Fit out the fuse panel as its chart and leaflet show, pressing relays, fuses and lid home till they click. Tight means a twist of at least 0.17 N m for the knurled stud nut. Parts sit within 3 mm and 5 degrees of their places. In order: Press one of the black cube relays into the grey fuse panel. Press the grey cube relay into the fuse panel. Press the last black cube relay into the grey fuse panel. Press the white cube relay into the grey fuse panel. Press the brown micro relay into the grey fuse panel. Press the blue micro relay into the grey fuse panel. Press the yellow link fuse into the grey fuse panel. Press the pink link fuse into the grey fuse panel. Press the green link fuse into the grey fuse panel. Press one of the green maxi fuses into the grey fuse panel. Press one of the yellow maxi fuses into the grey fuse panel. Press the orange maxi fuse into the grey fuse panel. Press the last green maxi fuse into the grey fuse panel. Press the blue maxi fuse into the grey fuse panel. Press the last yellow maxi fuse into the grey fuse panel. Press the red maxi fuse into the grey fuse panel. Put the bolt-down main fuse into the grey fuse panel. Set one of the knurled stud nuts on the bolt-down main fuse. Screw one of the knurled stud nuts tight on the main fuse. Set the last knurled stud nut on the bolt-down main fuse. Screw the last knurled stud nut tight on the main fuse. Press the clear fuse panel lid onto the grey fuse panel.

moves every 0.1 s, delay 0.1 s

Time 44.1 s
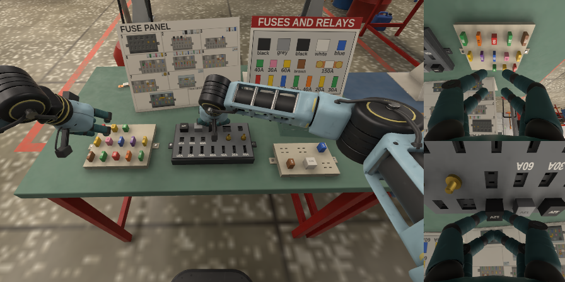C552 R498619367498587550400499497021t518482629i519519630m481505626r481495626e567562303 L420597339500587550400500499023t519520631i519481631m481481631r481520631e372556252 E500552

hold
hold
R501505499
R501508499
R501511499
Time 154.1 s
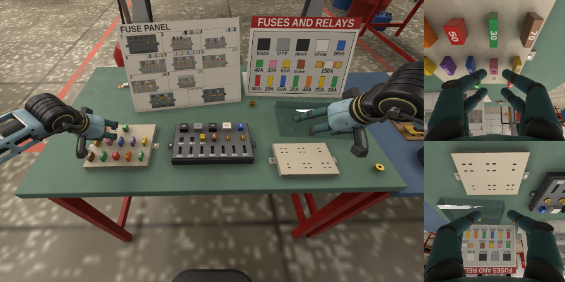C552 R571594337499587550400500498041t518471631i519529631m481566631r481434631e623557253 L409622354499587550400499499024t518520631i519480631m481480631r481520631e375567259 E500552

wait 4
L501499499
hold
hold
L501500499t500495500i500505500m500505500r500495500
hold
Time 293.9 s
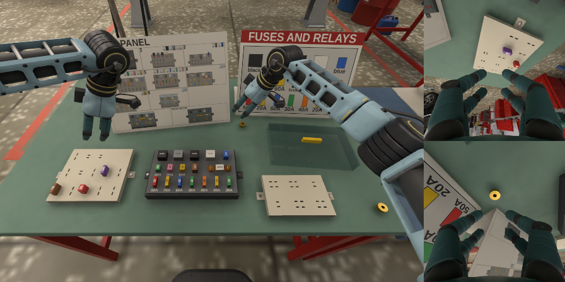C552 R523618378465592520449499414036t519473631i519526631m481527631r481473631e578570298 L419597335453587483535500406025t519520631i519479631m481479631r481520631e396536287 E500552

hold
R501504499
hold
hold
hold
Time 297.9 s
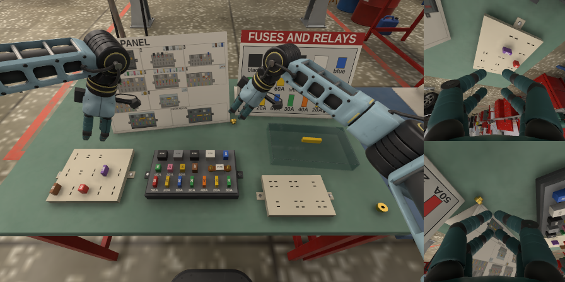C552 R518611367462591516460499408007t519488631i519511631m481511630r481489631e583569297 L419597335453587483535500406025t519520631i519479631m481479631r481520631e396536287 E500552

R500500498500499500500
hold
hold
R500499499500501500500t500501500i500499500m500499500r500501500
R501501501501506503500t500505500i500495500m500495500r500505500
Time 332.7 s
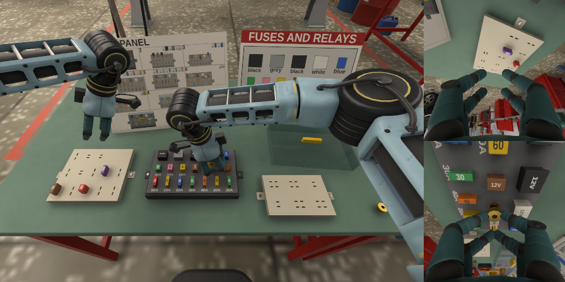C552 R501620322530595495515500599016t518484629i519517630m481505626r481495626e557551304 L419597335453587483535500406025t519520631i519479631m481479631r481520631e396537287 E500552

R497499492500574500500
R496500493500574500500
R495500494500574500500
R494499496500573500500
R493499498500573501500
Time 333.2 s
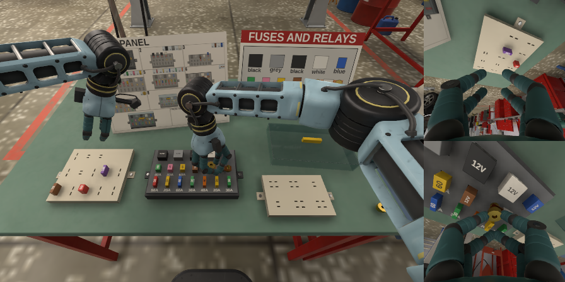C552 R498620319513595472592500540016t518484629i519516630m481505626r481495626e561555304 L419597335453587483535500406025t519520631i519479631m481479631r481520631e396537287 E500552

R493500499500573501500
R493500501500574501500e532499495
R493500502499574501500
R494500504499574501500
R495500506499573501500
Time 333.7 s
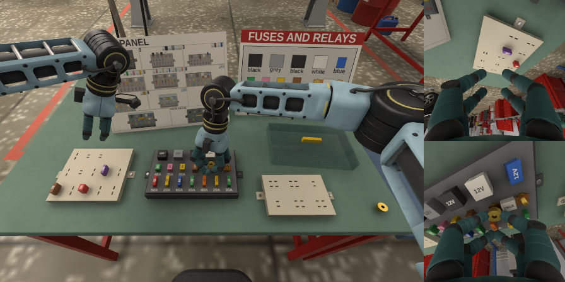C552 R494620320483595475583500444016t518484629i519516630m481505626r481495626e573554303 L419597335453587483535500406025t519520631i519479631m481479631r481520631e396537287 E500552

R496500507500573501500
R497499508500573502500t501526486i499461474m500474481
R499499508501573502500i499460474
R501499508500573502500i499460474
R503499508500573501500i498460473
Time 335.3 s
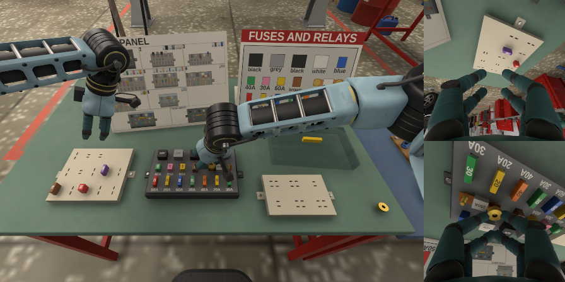C552 R495619327487595529409500459016t517485629i519517630m481505626r481495626e576545301 L419597335453587483535500406025t519520631i519479631m481479631r481520631e396536287 E500552

Rt500498500i500502500m500502500r500499500
Rt500496500i500503500m500503500r500497500
Rt500496500i500503500m500503500r500496500
hold
Rt500499500m500502500
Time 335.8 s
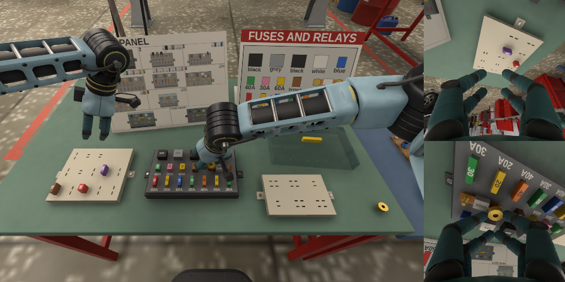C552 R495619327487595528409500459026t517480630i519522630m481509626r481491627e576545301 L419597335453587483535500406025t519520631i519479631m481479631r481520631e396536287 E500552

Rt500501500
Rt500501500m500504501r500496501
Rt501498501m500509503r500492503
R500498498500494500500t501497501i500501500m500510503r500490503
R498498497500473499500t501497501m500509503r500491503
R496497496500452499500t501498501m500507502r500493502
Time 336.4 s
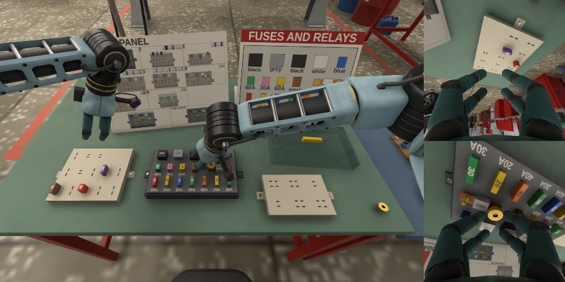C552 R495619327485595527412500453028t518478630i519522631m481519629r481481629e576545301 L419597335453587483535500406025t519520631i519479631m481479631r481520631e396536287 E500552

R495498495500436500500
R495498494500430501500m500503501r500497501
R497499493501428501500i500501501e508511498
R498499492501427501500e502511500
R500499491501426501500
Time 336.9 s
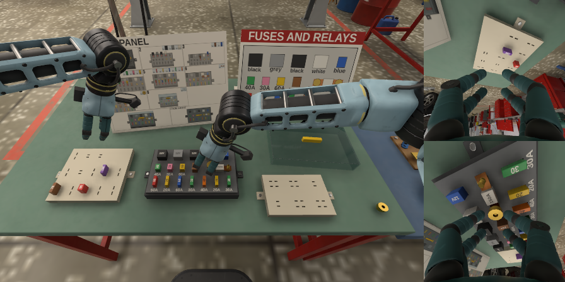C552 R493619324470595505484500401030t519477631i519524631m481523631r481477631e581549300 L419597335453587483535500406025t519520631i519479631m481479631r481520631e396537287 E500552

R501500491500426500500
R502500491500426500500
R504499491500426500500
R505499492500426501500
R507499493500426501500
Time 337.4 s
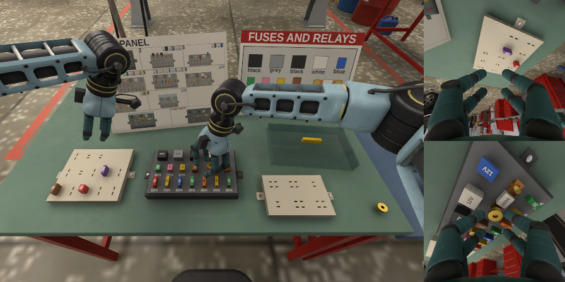C552 R494619320480595477576500434031t519477631i519524631m481523631r481477631e574554302 L419597335453587483535500406025t519520631i519479631m481479631r481520631e396537287 E500552

R508500495500426500500
R508500496500426500500
R508500498500427500500
R508499500500427500500
R509499502501427500500
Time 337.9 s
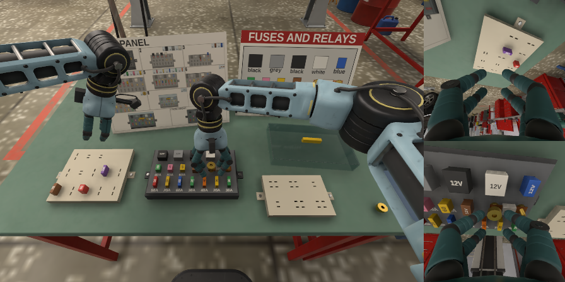C552 R498619319509595470596500529031t519477631i519524631m481523631r481477631e562555304 L419597335453587483535500406025t519520631i519479631m481479631r481520631e396537287 E500552

R508499503501426500500
R507499504501426499500e485489500
R506499505500426499500e489488500
R504500506500427499500e493488500
R503499507500427499500
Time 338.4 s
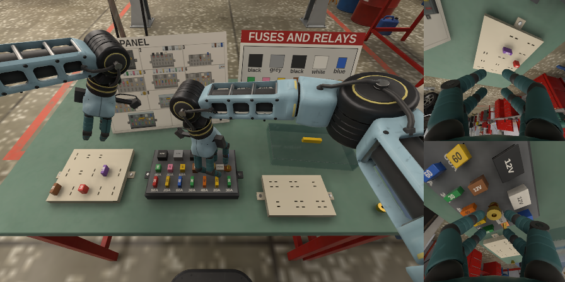C552 R501619322529595492526500597031t519477631i519524631m481523631r481477631e557551304 L419597335453587483535500406025t519520631i519479631m481479631r481520631e396537287 E500552

R501499507500427499500
R500499507500427499500
R498500507500427500500
R496501506500427500500
R495501504500427500500
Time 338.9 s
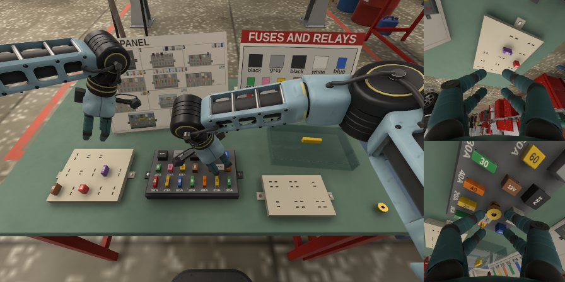C552 R500620326522595521432500573031t519477631i519524631m481523631r481477631e561547304 L419597335453587483535500406025t519520631i519479631m481479631r481520631e396537287 E500552

R495500503501433500500
R496500501501453500500
hold
Rt500499500
hold
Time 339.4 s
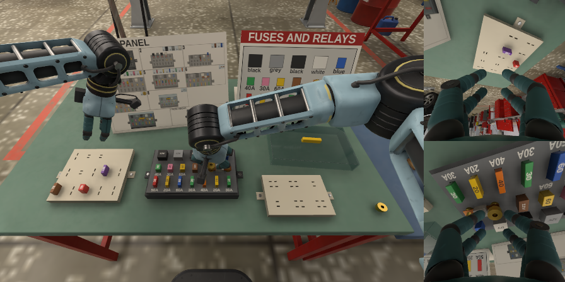C552 R498620327506595531402500521030t519477631i519524631m481523631r481477631e567545304 L419597335453587483535500406025t519520631i519479631m481479631r481520631e396537287 E500552

R501501500500500500500
hold
Rt500501500i500497499m500498500r500502500
Rt500510500i500494499m500490500r500510500
Ri500494500
Rt500504500m500495500r500505500
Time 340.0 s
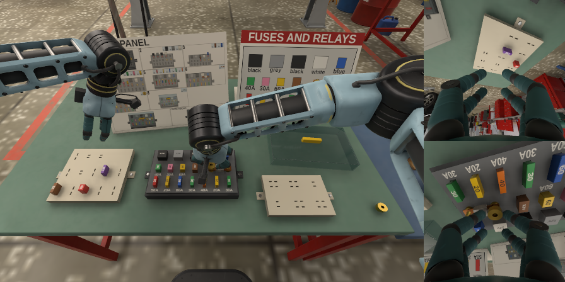C552 R498620327506595530402500520021t519483631i519520631m481517631r481483631e567545303 L419597335453587483535500406025t519520631i519479631m481479631r481520631e396537287 E500552

Rt500501499i500498499m500498499r500502499
Rt500512495i500480492m500482492r500518492
Rt500523489i500465481m500468481r500532481
Rt500528485i500459473m500464474r500537474
Ri500461474m500472479r500528479
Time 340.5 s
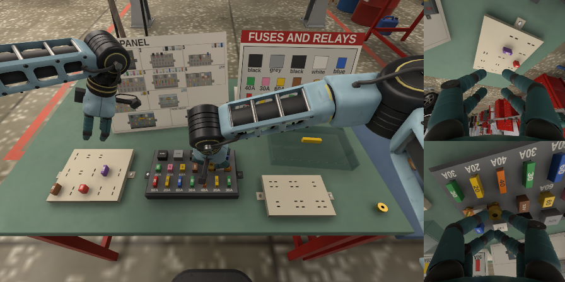C552 R498620327506595530402500521016t519485630i519518630m481505627r481495627e567545303 L419597335453587483535500406025t519520631i519479631m481479631r481520631e396537287 E500552

R502500499500516500500t500522490i500467481m500479486r500522486
R504500498500538500500t500516494i500475489m500486493r500514493
R506500496500558500500t500512496i500480492m500491496r500509496
R506500494500569500500t500515495i500477490m500488494r500513494
R506500493500573500500t500518492i500473487m500483490r500517490
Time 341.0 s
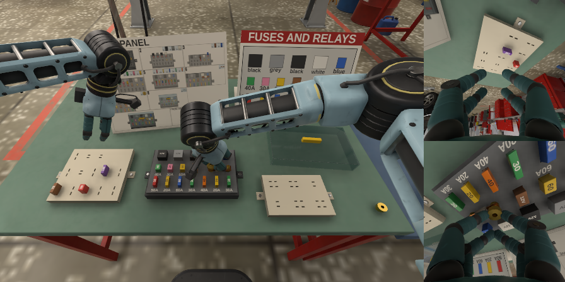C552 R500620326520595523424500565017t519484630i519517630m481506627r481494628e562547304 L419597335453587483535500406025t519520631i519479631m481479631r481520631e396537287 E500552

R504500492501574500500t500522490i500469484m500479487r500521487
R503500491501574500500t500525488i500466480m500476484r500524483
R501500491501574500500t500527485i500462476m500473480r500527479
R500500491500574500500t500529484i500461474m500471478r500529477
R498500492500574500500t500528484
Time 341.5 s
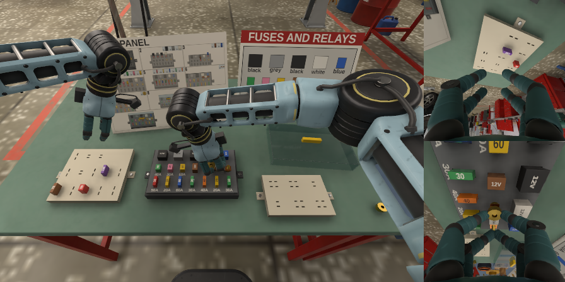C552 R501620322531595496514500599016t518484630i519517630m481505627r481495627e556552305 L419597335453587483535500406025t519520631i519479631m481479631r481520631e396537287 E500552

R496500493500574500500e505507500
R495500494500574500500
R494500495500574501500
R494500497500574501500
R493500499500574501500
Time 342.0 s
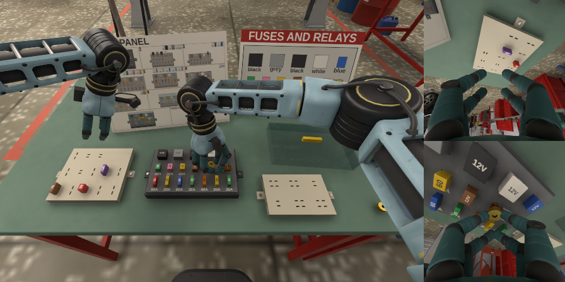C552 R498619319513595472591500541016t518485630i519517630m481505627r481495627e561554305 L419596335453587483535500406025t519520631i519479631m481479631r481520631e396536287 E500552

R493500500499574501500
R493500501499575501500
R494500503499575501500
R494500505499575501500
R495500506500574502500
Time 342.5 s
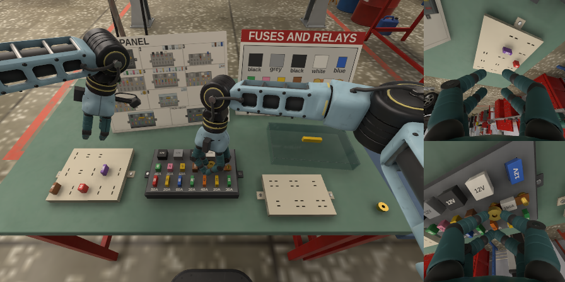C552 R494619320484596475583499444016t518485630i519517630m481505627r481495627e573554303 L419597335453587483535500406025t519520631i519479631m481479631r481520631e396536287 E500552

R497500507500574502500
R498500508500574502500
R500499508500574502500t501527485i499460473
R502499508500574502500
R504499508500574502500e504483498
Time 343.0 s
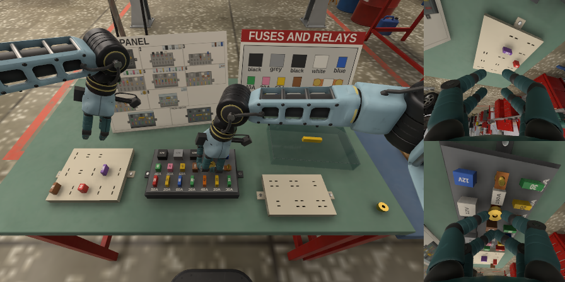C552 R493619324470595504487500401016t519485630i519517630m481505627r481495627e581551300 L419597335453587483535500406025t519520631i519479631m481479631r481520631e396536287 E500552

R505499507500574501500
R507500506500574501500
R508500505500573501500
R507499503501558501500
hold
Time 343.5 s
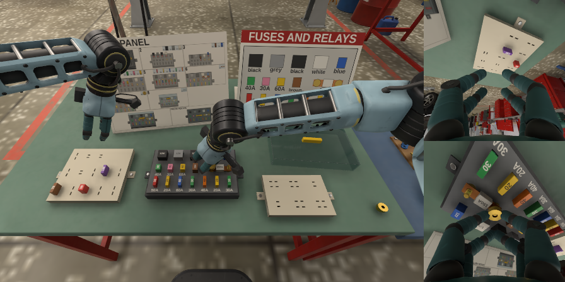C552 R495620327485595527412500452016t518485630i519517630m481505627r481495627e577547301 L419597335453587483535500406025t519520631i519479631m481479631r481520631e396537287 E500552

R503499499501516500500
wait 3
Ri499460473
Rt501518492i499471485m500480487r500520487
Rt500505499i500493498m500495498r500505498
Rt500498500i500502500m500502500r500498500
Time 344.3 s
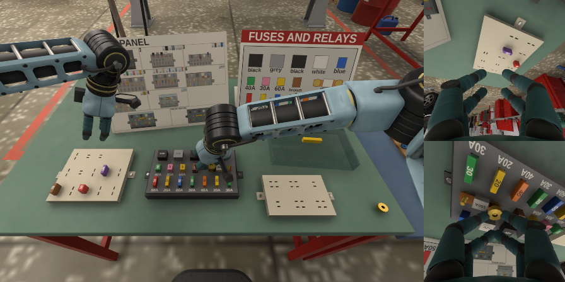C552 R495620327487595529409500459017t517485630i519517630m481505627r481495627e576547301 L419597335453587483535500406025t519520631i519479631m481479631r481520631e396537287 E500552

Rt500497500i500503500m500503500r500497500
Rt501494500i500506500m500509501r500492501
Rt501493500i500506500m500512502r500488502
Rm500512503r500487503
Rt501498500i500500501m500509502r500490502
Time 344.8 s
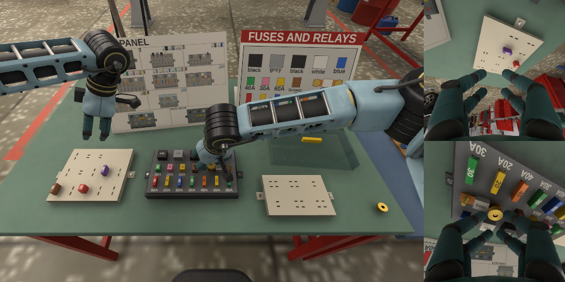C552 R495620327488595529409500459031t518477630i519524631m481515629r481486629e576547301 L419597335453587483535500406025t519520631i519479631m481479631r481520631e396537287 E500552

Ri500498500m500506501
Rt500501501i500498500m500504501r500496501
R500499499500494500500t500500501
R498498498500474500500
R497497496500454500500e515500495
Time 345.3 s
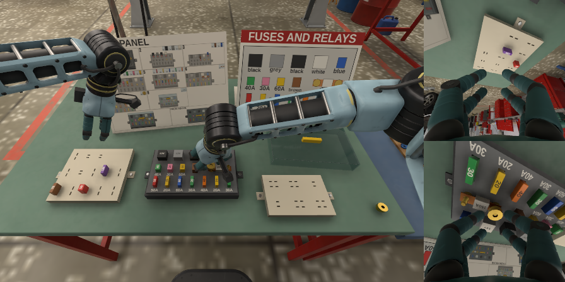C552 R495620327486595527412500453031t518476631i519524631m481523631r481477631e577547301 L419597335453587483535500406025t519520631i519479631m481479631r481520631e396537287 E500552

R496497495500438500500e515502495
R496498493500432500500e512504496
R497499493500430500500
R498499492500429501500
R499499492500429501500
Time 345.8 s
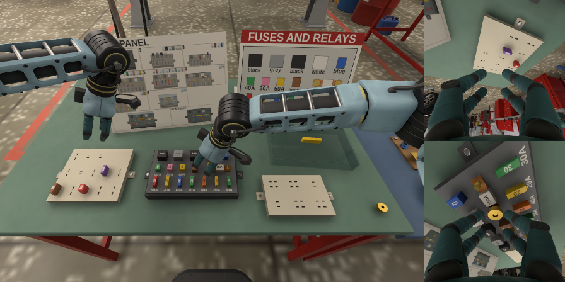C552 R493619324471595508472500404031t518476631i519524631m481523631r481477631e581549300 L419597335453587483535500406025t519520631i519479631m481479631r481520631e396537287 E500552

R501499491500429501500
R502500491500429501500
R503500491500428501500
R504500492500428501500
R506499493501428500500
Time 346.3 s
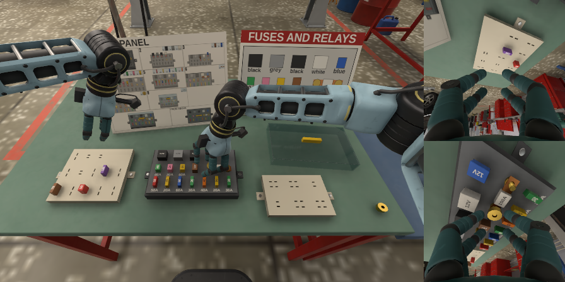C552 R494619321477595480564500423031t518476631i519524631m481523631r481477631e575554302 L419597335453587483535500406025t519520631i519479631m481479631r481520631e396537287 E500552

R507499495501429500500
R508499496500429500500
R508500497500429500500
R509500499500429500500
R508499500500429500500e472492503
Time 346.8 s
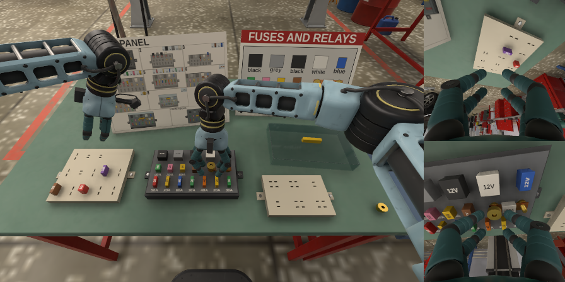C552 R497619319503595469599500510031t518476631i519524631m481523631r481477631e564555304 L419597335453587483535500406025t519520631i519479631m481479631r481520631e396537287 E500552

R508499502501429499500
R507499504501429499500
R506499505501429499500
R505500506500429499500
R504501506500429499500
